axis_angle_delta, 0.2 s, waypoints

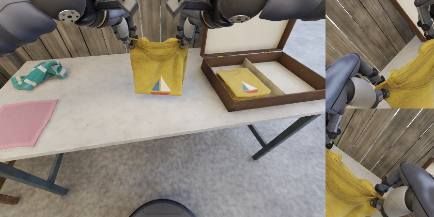R 558 -59 308, 37 14 -92, 89 23 40, 4, tips 17 35 124, 22 54 127, 9 54 127, -13 47 122, -28 49 109. L 557 93 308, 37 -14 -92, -89 23 -39, 2, tips 17 -35 125, 22 -53 126, 8 -53 127, -12 -48 122, -28 -49 109. Base. Head 0 49. Camera 128 0 485, 66 0 -75, 0 -100 0

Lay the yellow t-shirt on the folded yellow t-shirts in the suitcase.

right position: 0.0 -0.1 0.0; rotation: -0.01 0.03 -1.00 0.5; gripper: 0.0; thumb: 0.4 4.1 -2.3; index: -0.4 -2.7 -1.3; middle: -0.4 -1.5 -0.9; ring: 0.0 0.1 0.0; little: 0.0 0.0 0.0
left position: 0.0 -0.1 0.0; rotation: 0.56 -0.82 -0.14 0.1; gripper: 0.0; thumb: 0.4 -4.2 -2.3; index: -0.4 2.7 -1.4; middle: -0.3 1.5 -0.8; ring: 0.0 -0.1 0.0; little: 0.0 0.0 0.0
base: 0.0 0.0 -5.3
